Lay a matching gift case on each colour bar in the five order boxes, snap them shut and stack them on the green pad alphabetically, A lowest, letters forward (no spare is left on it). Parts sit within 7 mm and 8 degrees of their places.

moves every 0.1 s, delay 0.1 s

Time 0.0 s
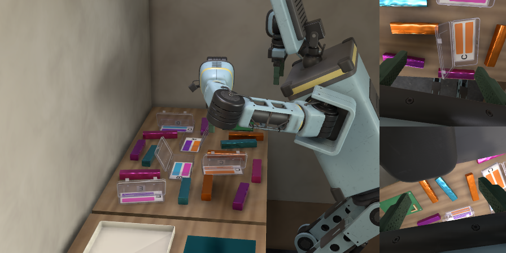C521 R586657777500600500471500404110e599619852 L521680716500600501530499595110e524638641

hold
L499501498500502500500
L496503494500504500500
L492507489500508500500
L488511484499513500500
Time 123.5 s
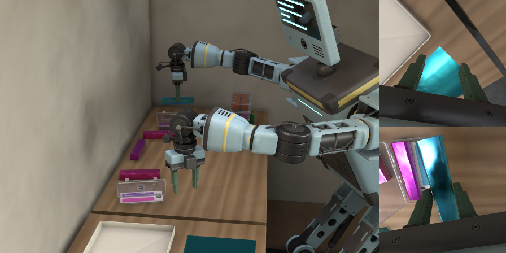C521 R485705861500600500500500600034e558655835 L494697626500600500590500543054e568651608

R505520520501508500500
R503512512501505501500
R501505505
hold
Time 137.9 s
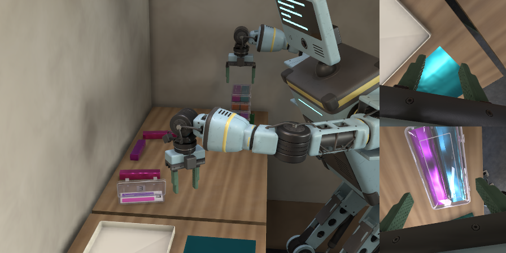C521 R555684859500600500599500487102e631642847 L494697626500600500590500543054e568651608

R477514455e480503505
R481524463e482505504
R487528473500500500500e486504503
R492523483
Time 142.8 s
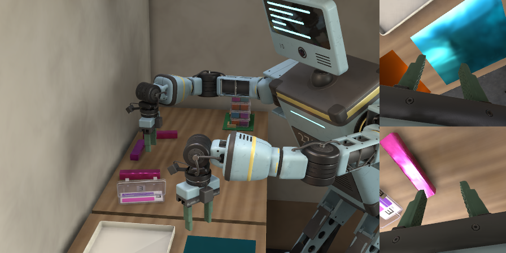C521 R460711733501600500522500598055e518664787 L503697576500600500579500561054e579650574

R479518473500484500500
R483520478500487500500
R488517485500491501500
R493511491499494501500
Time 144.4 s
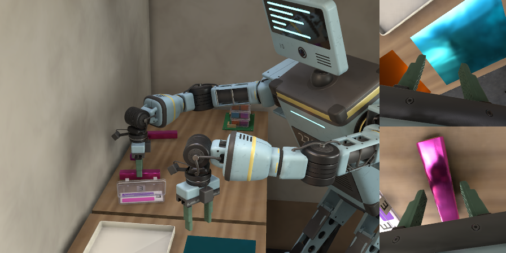C521 R452729720500600500496500600055e510672771 L503697576500600500579500561054e579650574

R500500500501500500477
hold
R500499499500500500500
hold
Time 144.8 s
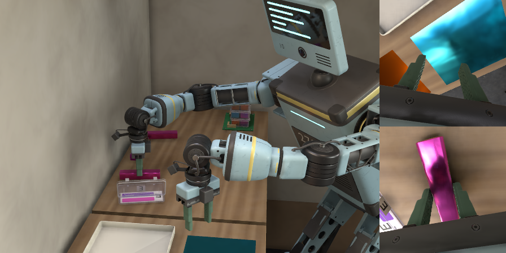C521 R452729720500600501496499600035e510672770 L503697576500600500579500561054e579650574

hold
R500500500
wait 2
R500495500
R501489499
R501480495500499500500e497489499
R501472490500498500500
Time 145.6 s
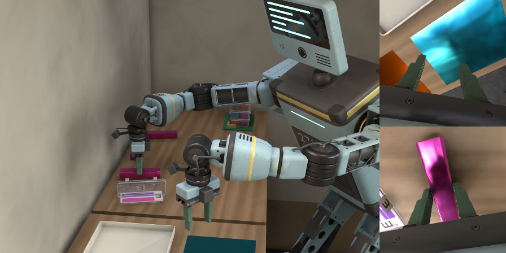C521 R452728720500600500496500600034e510672771 L503697576500600500579500561054e579650574

R502468482500497500500
R503470474500496500500
R503482472500496500500
R503493473
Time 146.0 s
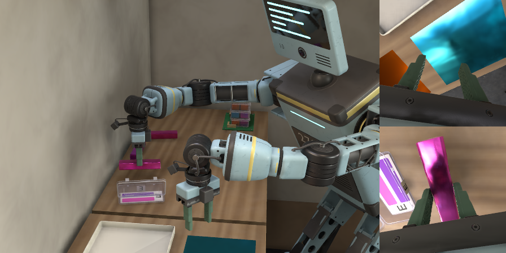C521 R452716714500600500493500600034e508667767 L503697576500600500579500561054e579651574

R503499480500499499500
R502499488500499500500
R501500495
R500500498
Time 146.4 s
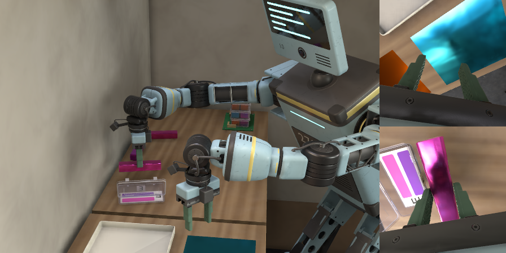C521 R454713704500600500489500599034e506666760 L503697576500600500579500561054e579651574

hold
hold
R500500495
R501500488500500501500
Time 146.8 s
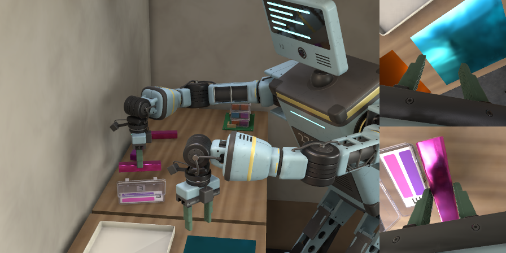C521 R454713703500600500489500599034e505666760 L503697576500600500579500561054e579651574

R501501478500500502500
R502501470500500503500
R502501465499500503500
R502502465499500504500
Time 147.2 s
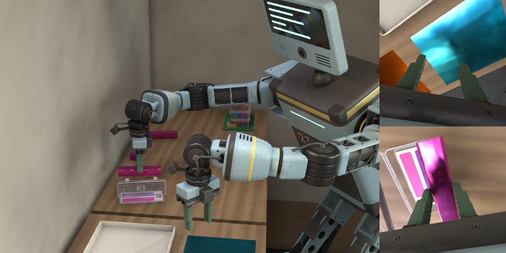C521 R454713693497600500489500599034e504667754 L503697576500600500579500561054e579651574

R502503467500499504500
R503503471500499503500
R503506480
R503510489
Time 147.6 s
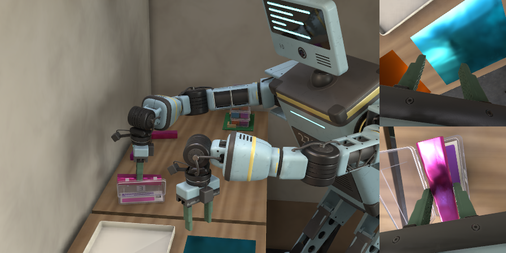C521 R455714679492600499488500599034e503667744 L503697576500600500579500561054e579651574

R502512496
R502512499499500501500
R504509501
R506505501500500500500
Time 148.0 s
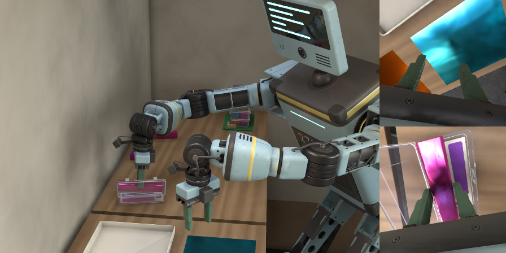C521 R456719678491600499488500599034e503670742 L503697576500600500579500561054e579651574

R504504500501500498500
R501506500500500495500
R498510500494500494500
R497513499488500493500
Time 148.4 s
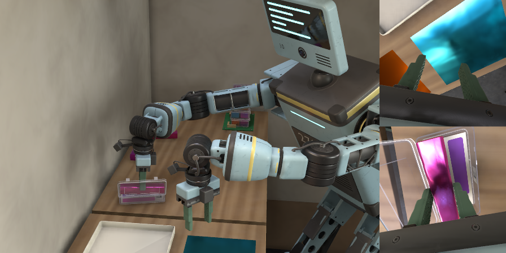C521 R457722678496600498488502599034e503671742 L503697576500600500579500561054e579651574

R498512500487500495500
R499508500488500497500
R500503500492500499500
R500501500
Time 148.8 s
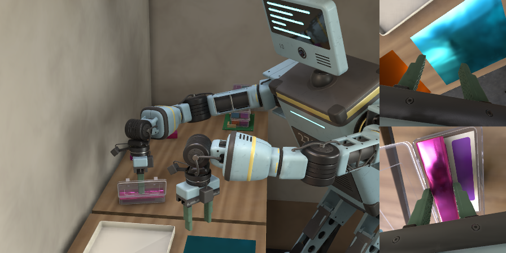C521 R457726678502598480489520597035e505675747 L503697576500600500579500561054e579651574

hold
hold
R500500500500500500508
hold
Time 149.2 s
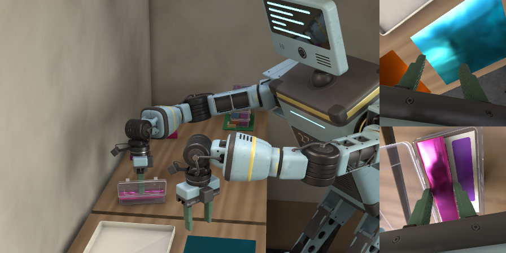C521 R457726677502598479489521597034e505676748 L503697576500600500579500561054e579651574

hold
hold
R500499501501500500500
R500490503504500500500
